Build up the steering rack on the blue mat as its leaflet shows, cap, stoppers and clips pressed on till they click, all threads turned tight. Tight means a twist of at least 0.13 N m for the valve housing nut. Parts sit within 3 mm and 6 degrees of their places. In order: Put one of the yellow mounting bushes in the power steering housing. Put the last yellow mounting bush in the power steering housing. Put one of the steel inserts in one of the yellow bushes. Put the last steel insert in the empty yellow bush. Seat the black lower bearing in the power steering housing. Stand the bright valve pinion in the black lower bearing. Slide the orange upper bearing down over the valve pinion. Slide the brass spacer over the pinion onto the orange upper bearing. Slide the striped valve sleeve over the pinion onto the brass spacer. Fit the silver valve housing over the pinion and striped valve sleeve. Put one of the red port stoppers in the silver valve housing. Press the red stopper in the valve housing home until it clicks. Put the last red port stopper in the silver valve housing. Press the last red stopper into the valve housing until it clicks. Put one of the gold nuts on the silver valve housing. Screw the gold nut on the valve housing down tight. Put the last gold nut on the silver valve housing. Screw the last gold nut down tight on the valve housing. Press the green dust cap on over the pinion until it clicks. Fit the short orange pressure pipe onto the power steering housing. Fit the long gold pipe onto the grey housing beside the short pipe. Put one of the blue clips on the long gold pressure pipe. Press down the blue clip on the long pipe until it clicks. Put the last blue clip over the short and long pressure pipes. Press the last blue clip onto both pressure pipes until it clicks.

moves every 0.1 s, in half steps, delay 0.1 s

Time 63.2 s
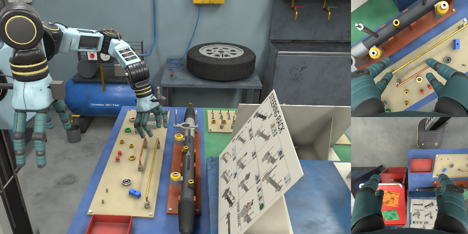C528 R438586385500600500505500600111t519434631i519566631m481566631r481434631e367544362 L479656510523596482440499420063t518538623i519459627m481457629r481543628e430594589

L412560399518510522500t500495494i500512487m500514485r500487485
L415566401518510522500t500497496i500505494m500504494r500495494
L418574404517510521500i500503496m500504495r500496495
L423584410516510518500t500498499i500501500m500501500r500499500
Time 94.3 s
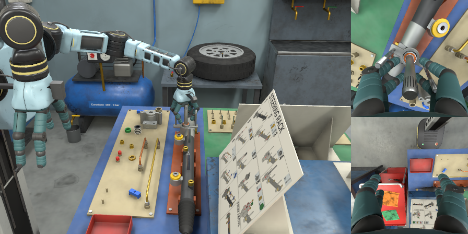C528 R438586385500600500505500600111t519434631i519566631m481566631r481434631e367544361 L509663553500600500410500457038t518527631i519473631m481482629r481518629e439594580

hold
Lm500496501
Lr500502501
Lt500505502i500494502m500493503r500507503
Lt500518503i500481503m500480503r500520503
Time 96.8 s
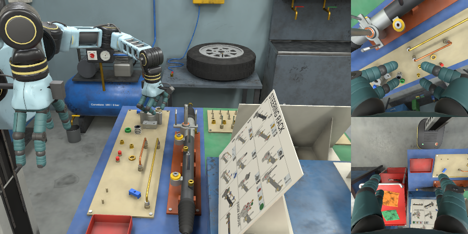C528 R438586386500600500505500600111t519434631i519566631m481566631r481434631e367544361 L478649532501600501450502413037t519526611i519473611m481473611r481527612e429590591

L400598433499446502500t500500499i500501499m500501499r500499498
L406604438499450502500t500497499i500506498m500505498r500494498
L419612445499456502500t500501501i500500499m500498500r500501500
L432616453497464500500i500499500
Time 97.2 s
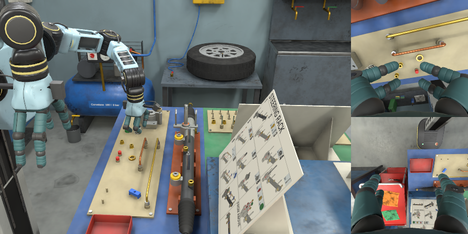C528 R438586385500600500505500600111t519434631i519566631m481566631r481434631e367544362 L463664521500600502477502403034t518525610i519475610m481476610r481525610e430597588

L453608470498474499500
L471592482498486499500t500501500
L485560493
hold
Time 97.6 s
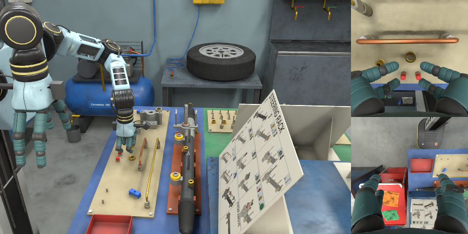C528 R438586385500600500505500600111t519434631i519566631m481566631r481434631e367544362 L454681515499600501494501400035t518525610i519474610m481474610r481526610e430606584

hold
hold
hold
hold
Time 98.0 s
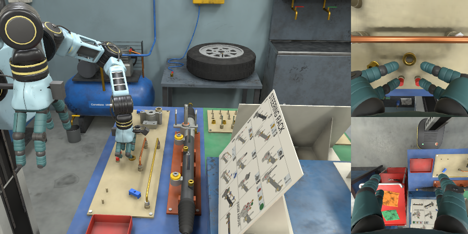C528 R438586385500600500505500600111t519434631i519566631m481566631r481434631e367544362 L453685514500600501494501400035t518526610i519474610m481474610r481526610e430607583

L500508503
L502518501498498499500
L502524501
L499522502
hold
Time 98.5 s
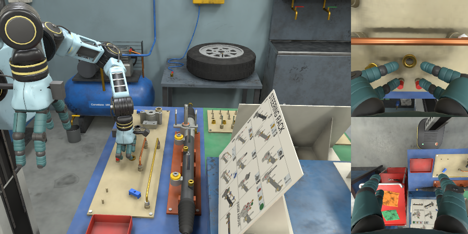C528 R438586385500600500505500600111t519434631i519566631m481566631r481434631e367544362 L454687515500600500495500400035t518526610i519474610m481474610r481526610e429608583

L497508500
hold
hold
hold
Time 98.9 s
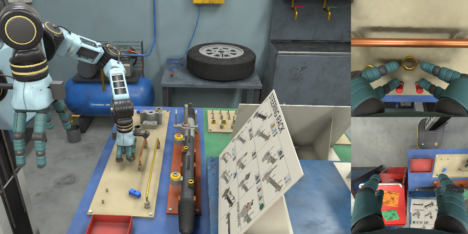C528 R438586385500600500505500600111t519434631i519566631m481566631r481434631e367544362 L454689514500600500495500400035t518526610i519474610m481474610r481526610e429609582

hold
L499500502t500490499i500510499m500511499r500490499
hold
Lt500490499i500509499
Lt500494499i500506499m500506499r500494499
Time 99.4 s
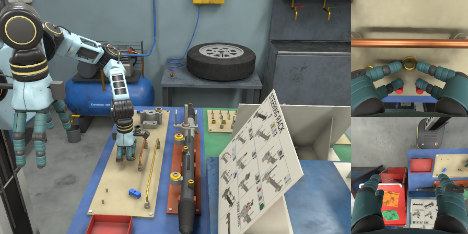C528 R438586385500600500505500600111t519434631i519566631m481566631r481434631e367544362 L454690514500600500495500400020t518518610i519481610m481482609r481518610e429609582

Lt500500499i500500499m500505500r500494500
Lt500499499i500501499m500501499r500499499
Lt500496497i500506496m500504497r500496497
Lt500493496i500510494m500507494r500493494
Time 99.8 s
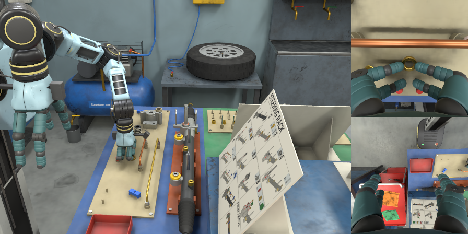C528 R438586385500600500505500600111t519434631i519566631m481566631r481434631e367544362 L454689514500600500495500400017t518516609i519483609m481487609r481514609e429609582

Lt500491495i500513492m500510493r500490493
Lm500507495r500493495
Lm500504498r500496498
Lm500502500r500498499
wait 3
L499496502
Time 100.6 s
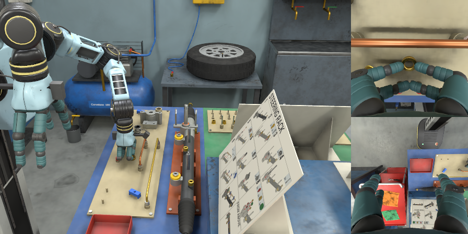C528 R438586385500600500505500600111t519434631i519566631m481566631r481434631e367544362 L454689514500600500495500400017t519516609i519483609m481494604r481507604e429609582

L500476503
L503450505500504500500
L519422518500514500500
L537404530500524500500
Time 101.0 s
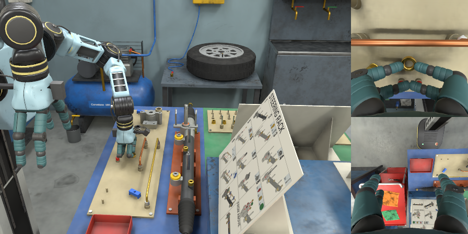C528 R439586385500600500505500600111t519434631i519566631m481566631r481434631e367544362 L454685515500600500494500400017t519515609i519483609m481494604r481507604e429608583

L559398545500534500500
L571400555500542500500
L581406562500548500500
L587412567502552501500
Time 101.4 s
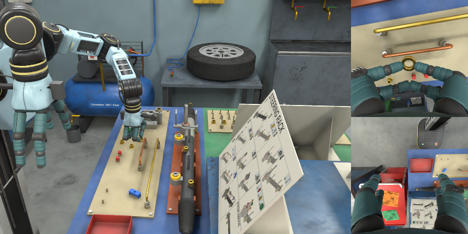C528 R438586385500600500505500600111t519434631i519566631m481566631r481434631e367544362 L463670522501600500476500403016t519515609i519483610m481494604r481507604e429600588

L591418568502554501500
L595422571500554500500
L597426570500556500500
L600430573500558500500
